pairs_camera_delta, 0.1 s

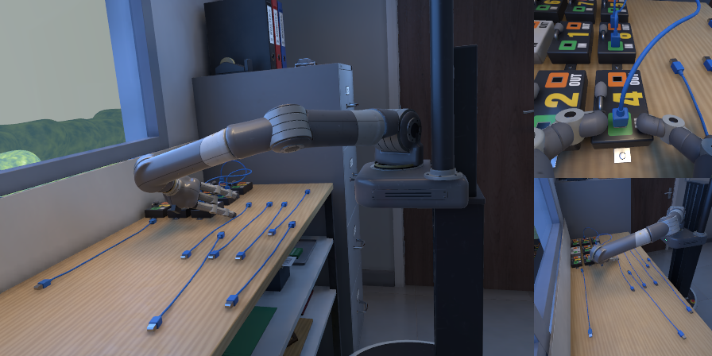R -205 87 1422, 38 36 85, 92 -2 -40, 29, tips 0 -28 158, 30 112 167, 0 24 160, -30 111 168. Base. Camera 378, -9 -98 -19

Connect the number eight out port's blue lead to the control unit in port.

position x=+0 y=-2 z=-1 rotation rx=-10.6 ry=+8.3 rz=+7.0 grip=-1 thumb thumb_x=+0 thumb_y=+2 thumb_z=+0 index index_x=+0 index_y=+11 index_z=-8 middle middle_x=+0 middle_y=+1 middle_z=+0 ring ring_x=+0 ring_y=+13 ring_z=-10 | base forward=+0 left=+0 turn_left=+0.0
